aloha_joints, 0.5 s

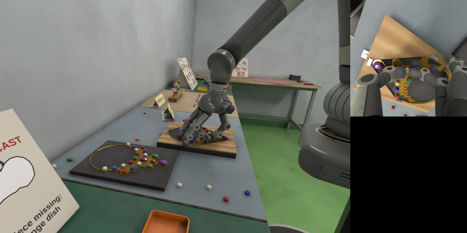R joints -37 12 -23 130 2 42 -57, 454 122 831, 5 7 -100, 64 76 9, 6, tips 0 -18 158, 30 100 173, 0 11 160, -30 100 174. Torso joints 625. Base. Camera 217 747 1134, 50 -80 -33, -84 -54 5
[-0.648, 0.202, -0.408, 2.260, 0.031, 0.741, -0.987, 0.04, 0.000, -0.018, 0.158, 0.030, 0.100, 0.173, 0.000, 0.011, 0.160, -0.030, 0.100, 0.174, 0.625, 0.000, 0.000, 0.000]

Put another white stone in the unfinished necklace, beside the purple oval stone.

[-0.644, 0.212, -0.404, 2.263, 0.043, 0.728, -0.992, 0.00, 0.000, -0.016, 0.157, 0.030, 0.100, 0.173, 0.000, 0.008, 0.159, -0.030, 0.100, 0.174, 0.624, 0.000, 0.000, 0.001]
